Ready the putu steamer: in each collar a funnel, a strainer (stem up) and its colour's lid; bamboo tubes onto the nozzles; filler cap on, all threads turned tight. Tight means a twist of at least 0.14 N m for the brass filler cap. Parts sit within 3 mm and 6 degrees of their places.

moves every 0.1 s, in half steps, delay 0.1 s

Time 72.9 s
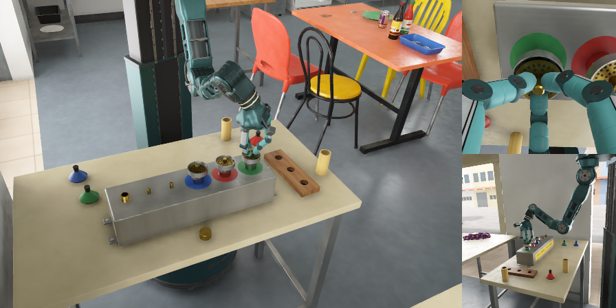C536 R517666489500600500400500506006t500488652i510506652m490506651e478638545

R500512500
R500506500
hold
hold
Rt500505498i494496497m505497497
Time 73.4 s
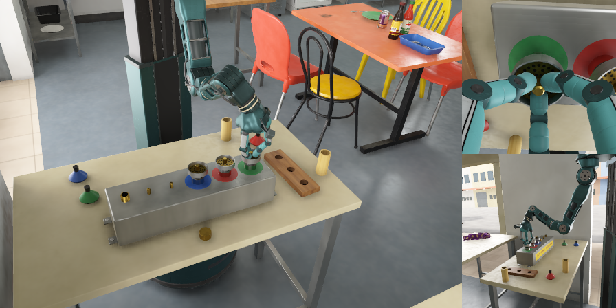C536 R517668489500600500400500506006t500488651i510506651m490506651e477638546

R500500500t500500501i499500500m501500500
Rt500499500i501500500m499500500
Rt500498500i501501500m499501500
Rt500498499i502501499m498501499
R502500501
R502486501t500498500
R501470503t500497500i502501500m498501500
R502464508t500491501i508505501m492505501
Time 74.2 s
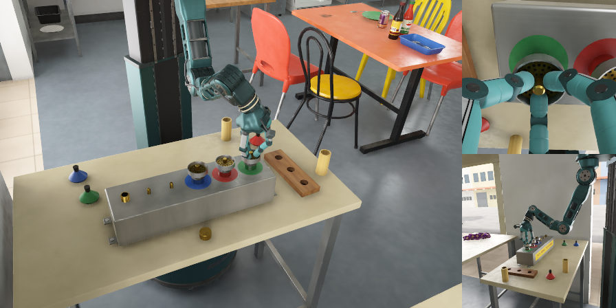C536 R517667490500600500400500506012t500485651i512507651m487507651e478638546

R502470520
R505474538500498500500i507504501m493504501
R506478555
R510482575500496500500t500499500
R513488586500494500500t500499500
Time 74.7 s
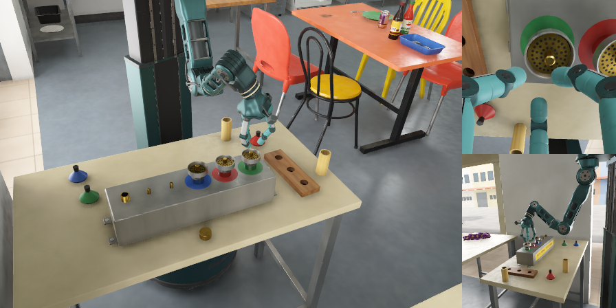C536 R518660497500600500400500505031t500476652i520512652m479512652e478639548

R514504591500492500500
R514524588502490501500
R515544587503490499500
R517554586501492498500
R516560588500494500500
